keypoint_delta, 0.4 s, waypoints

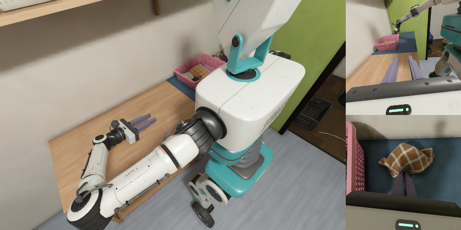R 378 754 1271, -22 85 47, 91 1 42, 7. L -166 595 511, 68 24 69, 71 0 -70, 33. Base. Camera 773, -7 75 66, 100 9 0

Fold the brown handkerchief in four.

R504488499505501501497501497 L500500501501501500501501500 B500500500
